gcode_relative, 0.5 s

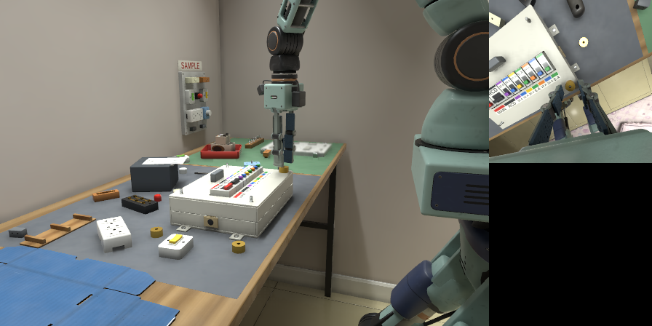R 394 -164 889, 0 0 -100, -28 -96 0, 36. Base. Camera 157 722 1093, 35 -91 -23, -93 -36 -2

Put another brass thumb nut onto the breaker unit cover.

G91 G1 X23.7 Y-26.3 Z16.3 A0.0 B-0.1 C48.0 S36.5
